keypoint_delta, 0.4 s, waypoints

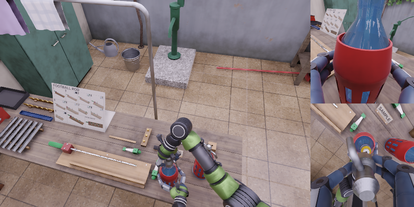R 11 892 400, 2 100 2, 84 -3 55, 35, tips 0 -24 144, 12 28 146, -12 27 146. L 17 1067 414, -39 17 91, 92 0 40, 94, tips 0 55 145, 12 -56 146, -12 -56 146. Base. Camera 1217, -4 76 65, 100 5 0

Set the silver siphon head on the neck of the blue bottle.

R501509505513500507488501491t500528488i500475492m500475491 L500501500486502494514501506t500462496i500530499m500530498 B500500500
